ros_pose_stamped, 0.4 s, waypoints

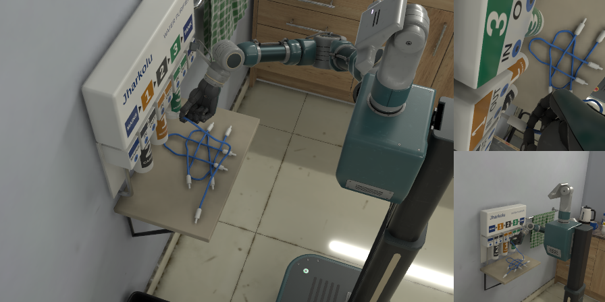R 561 -46 233, 33 93 -17, 7 -20 -98, 0, tips 18 38 106, 19 52 108, 7 45 62, -10 43 56, -22 42 51. Camera 99 870 1436, 20 -57 -80, -94 -34 1
pose: {position: {x: 0.5608, y: -0.0465, z: 0.2329}, orientation: {x: -0.761, y: 0.079, z: -0.149, w: 0.626}}
gripper: {position: 0.0000}
thumb: {thumb_x: 0.0176, thumb_y: 0.0385, thumb_z: 0.1062}
index: {index_x: 0.0190, index_y: 0.0524, index_z: 0.1083}
middle: {middle_x: 0.0068, middle_y: 0.0452, middle_z: 0.0622}
ring: {ring_x: -0.0103, ring_y: 0.0430, ring_z: 0.0559}
little: {little_x: -0.0220, little_y: 0.0421, little_z: 0.0507}

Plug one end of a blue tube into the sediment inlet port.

pose: {position: {x: 0.5720, y: -0.0471, z: 0.2339}, orientation: {x: -0.761, y: 0.079, z: -0.150, w: 0.626}}
thumb: {thumb_x: 0.0197, thumb_y: 0.0547, thumb_z: 0.0962}
index: {index_x: 0.0231, index_y: 0.0364, index_z: 0.0971}
middle: {middle_x: 0.0067, middle_y: 0.0450, middle_z: 0.0617}
ring: {ring_x: -0.0104, ring_y: 0.0429, ring_z: 0.0558}
little: {little_x: -0.0223, little_y: 0.0419, little_z: 0.0502}
